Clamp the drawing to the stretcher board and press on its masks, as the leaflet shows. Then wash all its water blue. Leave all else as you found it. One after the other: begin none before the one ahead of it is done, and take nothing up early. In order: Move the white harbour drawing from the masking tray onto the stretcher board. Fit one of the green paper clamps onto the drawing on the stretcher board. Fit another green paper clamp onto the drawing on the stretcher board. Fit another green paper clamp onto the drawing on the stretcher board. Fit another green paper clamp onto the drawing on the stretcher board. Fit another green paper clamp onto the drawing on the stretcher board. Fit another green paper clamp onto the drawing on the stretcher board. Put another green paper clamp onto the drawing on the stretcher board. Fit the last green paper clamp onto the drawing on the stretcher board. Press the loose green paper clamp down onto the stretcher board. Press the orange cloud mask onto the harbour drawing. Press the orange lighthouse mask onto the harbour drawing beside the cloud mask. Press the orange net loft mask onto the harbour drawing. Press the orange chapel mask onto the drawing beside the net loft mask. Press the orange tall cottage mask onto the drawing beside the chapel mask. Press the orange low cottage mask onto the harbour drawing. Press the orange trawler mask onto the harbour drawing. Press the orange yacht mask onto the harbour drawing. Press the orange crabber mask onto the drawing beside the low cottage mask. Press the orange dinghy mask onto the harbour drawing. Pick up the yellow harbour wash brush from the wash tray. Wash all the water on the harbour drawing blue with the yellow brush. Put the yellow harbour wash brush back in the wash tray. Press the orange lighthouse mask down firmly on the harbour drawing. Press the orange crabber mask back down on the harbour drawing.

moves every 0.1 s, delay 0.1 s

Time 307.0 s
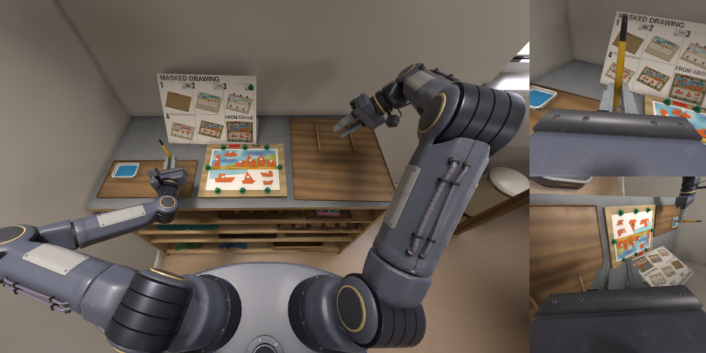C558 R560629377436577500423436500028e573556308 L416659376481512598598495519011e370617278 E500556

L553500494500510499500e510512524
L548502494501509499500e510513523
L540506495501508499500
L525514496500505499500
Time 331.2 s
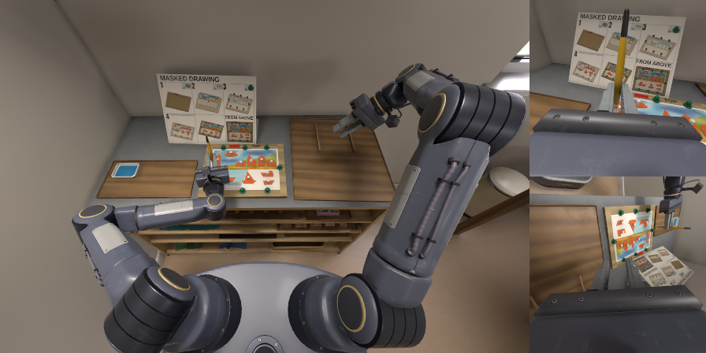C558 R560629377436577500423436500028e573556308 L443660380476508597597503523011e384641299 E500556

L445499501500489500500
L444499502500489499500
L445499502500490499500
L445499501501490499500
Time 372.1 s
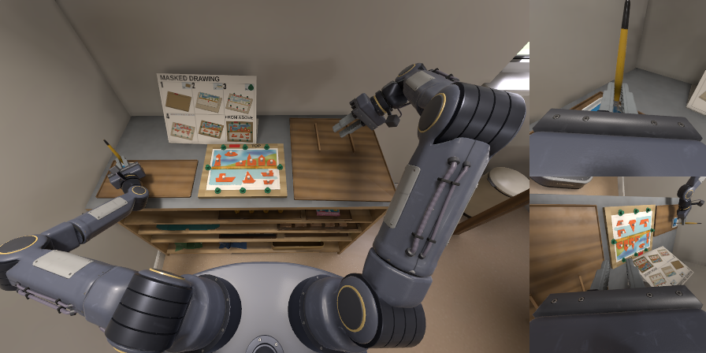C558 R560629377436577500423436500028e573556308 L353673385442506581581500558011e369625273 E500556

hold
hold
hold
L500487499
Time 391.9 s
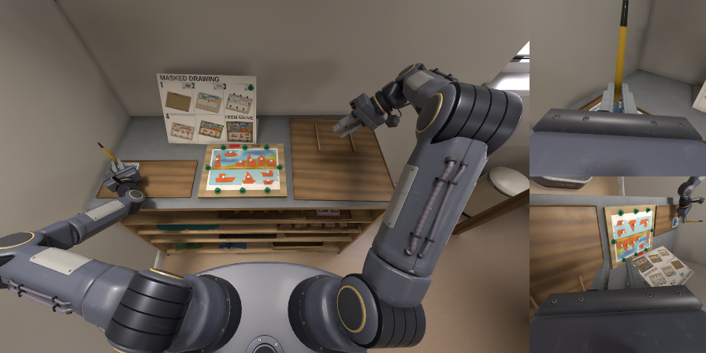C558 R560629377436577500423436500028e573556308 L349674382442505581582500558010e369622275 E500556

L497500497
L506500503
L513500509
L518500512
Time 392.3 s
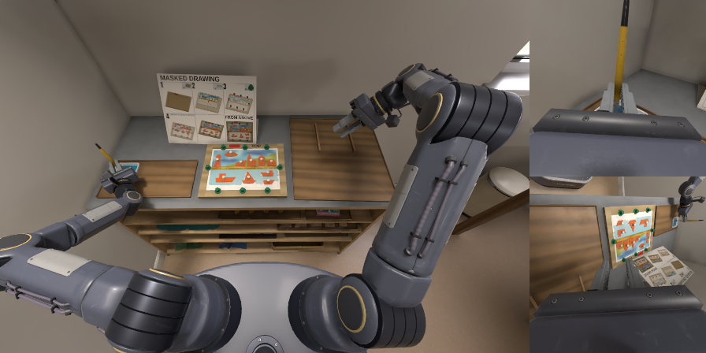C558 R560629377436577500423436500028e573556308 L350674382442505581581501558010e369621276 E500556

L517500511
L512500507
L505500502
L496500496
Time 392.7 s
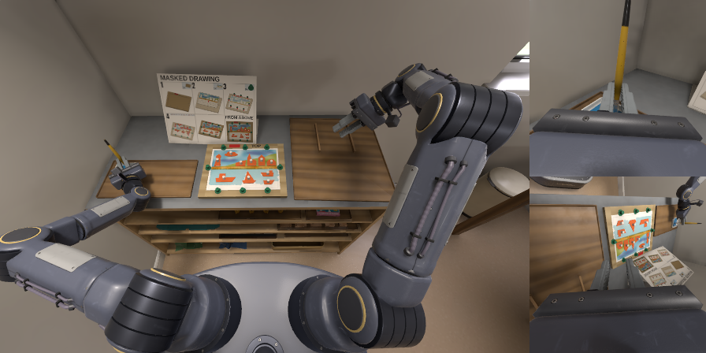C558 R560629377436577500423436500028e573556308 L354674385441505581581501559010e370622279 E500556

L489500491
L490500491
hold
hold
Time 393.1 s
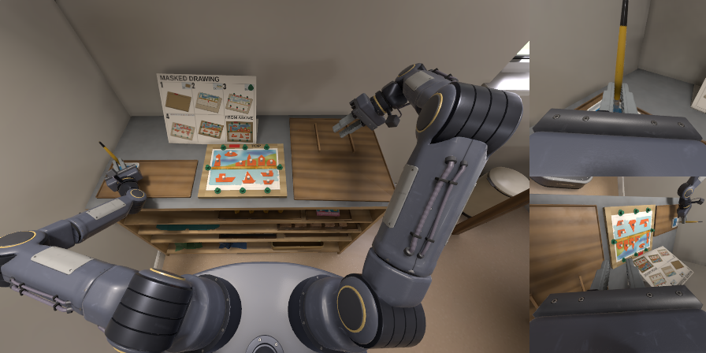C558 R560629377436577500423436500028e573556308 L351674383442505581581500558010e369622276 E500556

hold
L499487499
L501474499
L513470498500501500500
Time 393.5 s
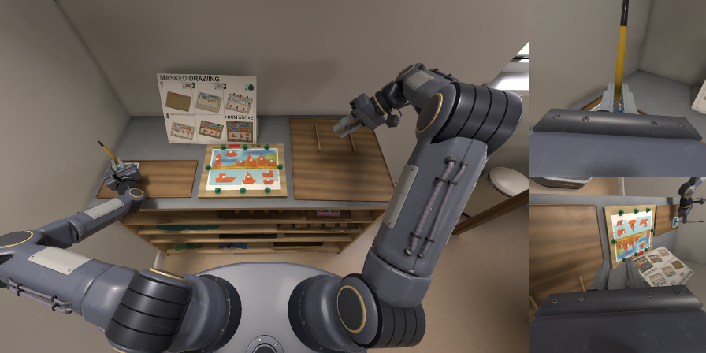C558 R560629377436577500423436500028e573556308 L351671383442505581581500558010e369620276 E500556

L527477496500503500500
L541486494500505501500
L551494494500506501500
L557498494500507501500
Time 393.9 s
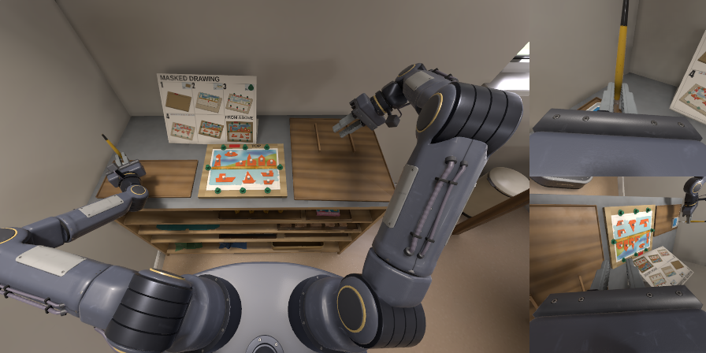C558 R560629377436577500423436500028e573556308 L364663381446506584584501554010e369613274 E500556

L558499493501507501500
L557499493501507501500e504507514
L556500493500507501500
L557500493500507501500
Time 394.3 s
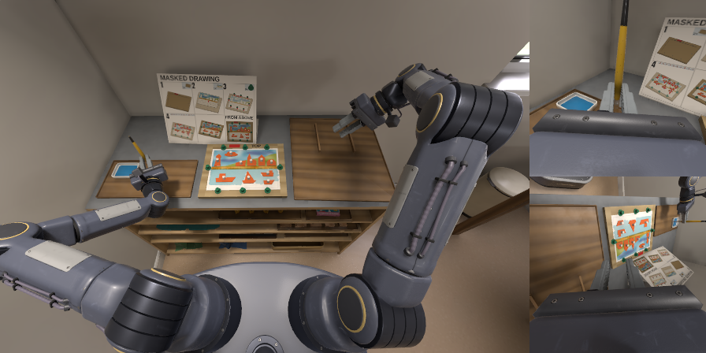C558 R560629377436577500423436500028e573556308 L388663379455505589589502545010e370615278 E500556

L556499493500506501500
L556499493500506501500
L555499493500507500500
L556500493500507500500
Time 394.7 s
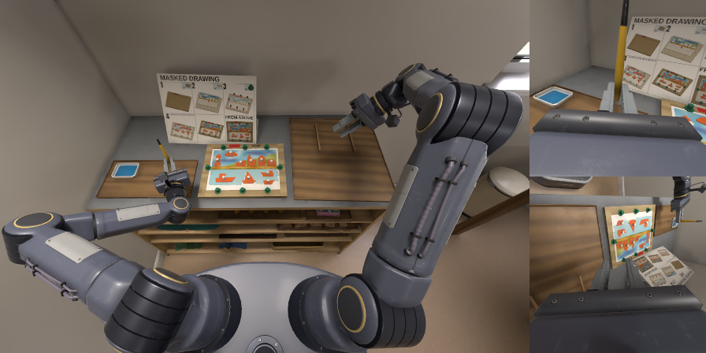C558 R560629377436577500423436500028e573556308 L412663376463505593593503537010e373621287 E500556

L556500493500507501500e517515529
L555499493500507501500
L555499493500506501500
L557500492500506501500
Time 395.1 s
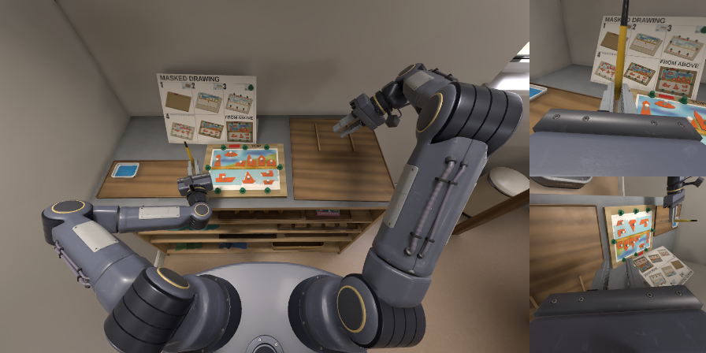C558 R560629377436577500423436500028e573556308 L439663372474505596596504526010e383630302 E500556

L556499492500507501500
L556499493500507501500
L555499493500507500500
L557500492500507500500e540515528
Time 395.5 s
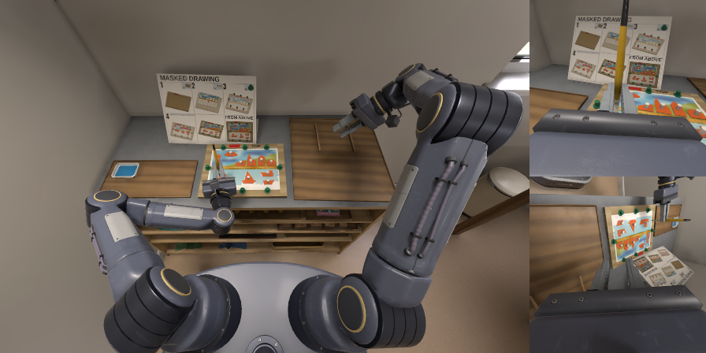C558 R560629377436577500423436500028e572556308 L463663369484505599599505516010e397639314 E500556

L555500492500507501500
L556500492500507501500
L553500493499506501500
L552501493499507500500
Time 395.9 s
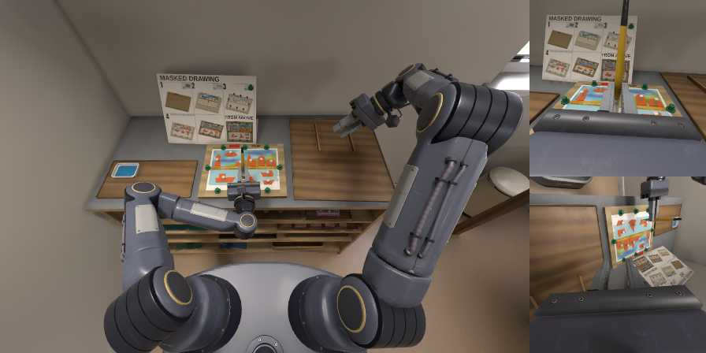C558 R560629377436577500423436500028e572556308 L486663366493505600600507507010e415645323 E500556

L545505494500506500500
L527513496
L510519497
L501514498500501500500
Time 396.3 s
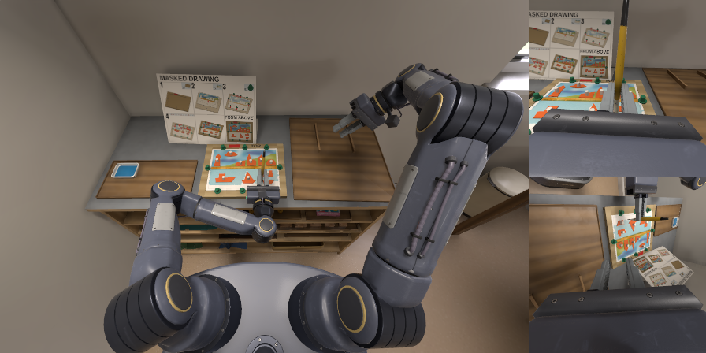C558 R560629377436577500423436500028e572556308 L499669365498505600600507502010e426650325 E500556

hold
L499500500
hold
hold
